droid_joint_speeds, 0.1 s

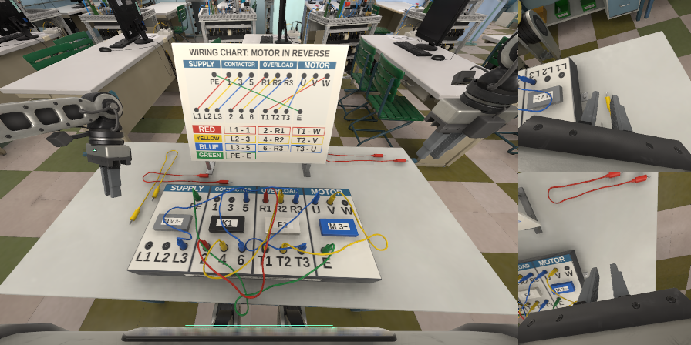R joints 100 75 -93 100 -86 96 -155, 412 -400 215, 0 0 -100, 0 -100 0, 21. L joints 89 55 -108 78 -75 109 -7, 367 380 120, -63 5 -78, 40 88 -27, 21. Torso joints 426. Base. Head 0 50. Camera 117 0 494, 64 0 -77, 0 -100 0

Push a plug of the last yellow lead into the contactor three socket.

[0.03, -0.02, 0.02, -0.03, 0.02, 0.04, -0.01, 0.81, 0.16, -0.23, -0.53, -0.23, 0.30, -0.10, 0.89, 0.81, -0.018, 0.000, 0.000, 0.00, 0.00, 0.00]
